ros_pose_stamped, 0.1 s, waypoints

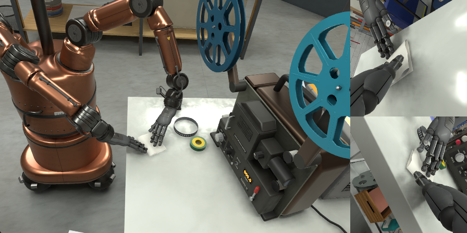R 475 332 754, 13 1 -99, -18 98 -1, 25, tips 47 87 62, 23 121 81, 3 129 86, -14 122 81. L 366 501 755, 5 16 -99, -83 56 5, 25, tips 47 -87 63, 22 -121 81, 3 -129 85, -15 -121 82. Camera 1138 371 1579, -72 15 -68, 10 99 11
right_pose: {position: {x: 0.4747, y: 0.3325, z: 0.7543}, orientation: {x: -0.091, y: 0.994, z: 0.000, w: 0.065}}
right_gripper: {position: 0.0252}
right_thumb: {thumb_x: 0.0469, thumb_y: 0.0874, thumb_z: 0.0622}
right_index: {index_x: 0.0226, index_y: 0.1213, index_z: 0.0807}
right_middle: {middle_x: 0.0032, middle_y: 0.1291, middle_z: 0.0858}
right_ring: {ring_x: -0.0145, ring_y: 0.1224, ring_z: 0.0814}
left_pose: {position: {x: 0.3661, y: 0.5013, z: 0.7553}, orientation: {x: -0.466, y: 0.881, z: 0.059, w: 0.062}}
left_gripper: {position: 0.0252}
left_thumb: {thumb_x: 0.0467, thumb_y: -0.0873, thumb_z: 0.0625}
left_index: {index_x: 0.0224, index_y: -0.1207, index_z: 0.0811}
left_middle: {middle_x: 0.0032, middle_y: -0.1294, middle_z: 0.0847}
left_ring: {ring_x: -0.0149, ring_y: -0.1214, ring_z: 0.0816}

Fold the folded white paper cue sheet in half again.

right_pose: {position: {x: 0.4783, y: 0.3280, z: 0.7543}, orientation: {x: -0.095, y: 0.993, z: -0.002, w: 0.066}}
right_gripper: {position: 0.0250}
right_thumb: {thumb_x: 0.0465, thumb_y: 0.0873, thumb_z: 0.0624}
right_index: {index_x: 0.0226, index_y: 0.1224, index_z: 0.0800}
right_middle: {middle_x: 0.0035, middle_y: 0.1279, middle_z: 0.0873}
right_ring: {ring_x: -0.0145, ring_y: 0.1235, ring_z: 0.0806}
left_pose: {position: {x: 0.3659, y: 0.5021, z: 0.7537}, orientation: {x: -0.465, y: 0.881, z: 0.062, w: 0.060}}
left_gripper: {position: 0.0241}
left_thumb: {thumb_x: 0.0477, thumb_y: -0.0872, thumb_z: 0.0628}
left_index: {index_x: 0.0220, index_y: -0.1210, index_z: 0.0809}
left_middle: {middle_x: 0.0036, middle_y: -0.1280, middle_z: 0.0863}
left_ring: {ring_x: -0.0150, ring_y: -0.1222, ring_z: 0.0813}
